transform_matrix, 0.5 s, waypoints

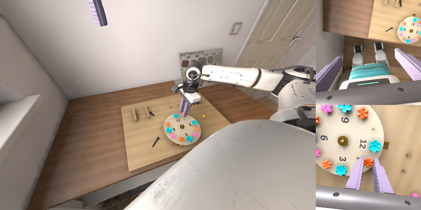R 372 -411 84, 0 0 -100, 95 -31 0, 22. L 341 -30 531, 0 0 -100, 0 -100 0, 128. Base. Camera 136 -49 542, 57 -43 -70, -60 -80 0
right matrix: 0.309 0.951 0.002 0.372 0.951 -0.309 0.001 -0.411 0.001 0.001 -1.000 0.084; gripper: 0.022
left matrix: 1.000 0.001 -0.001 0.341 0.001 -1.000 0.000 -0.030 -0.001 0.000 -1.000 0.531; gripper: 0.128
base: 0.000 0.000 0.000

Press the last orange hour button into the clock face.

right matrix: 0.309 0.951 0.002 0.372 0.951 -0.309 0.001 -0.411 0.002 0.002 -1.000 0.078; gripper: 0.014
left matrix: 1.000 0.001 0.001 0.340 0.001 -1.000 0.000 -0.030 0.001 0.000 -1.000 0.531
base: -0.001 0.000 0.000
